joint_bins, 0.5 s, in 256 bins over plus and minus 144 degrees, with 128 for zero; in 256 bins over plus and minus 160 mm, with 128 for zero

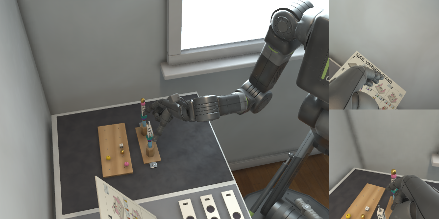R joints 1 10 2 120 -42 -99 115, 384 -428 151, 59 -31 -74, -45 -89 1, 72, tips 15 -12 123, 15 105 124, 6 44 74, -10 39 65, -21 38 58. L joints 31 29 -10 105 83 -56 51, 510 106 387, -5 -98 -17, -100 5 1, 96, tips 15 12 123, 21 -106 124, 4 -106 125, -13 -107 122, -28 -104 102. Torso joints 354. Base. Camera 944 234 1088, -48 -51 -71, -73 69 0

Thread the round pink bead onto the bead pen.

134 128 128 127 126 122 126 119 128 142 128 128 109 120 128 128 128 128 129 129 128 129 129 128 128 128 128 128 128 128 255 128 128 128 128 128 128 128 128 128 128 128 128 128 128 128 128 128 128 128
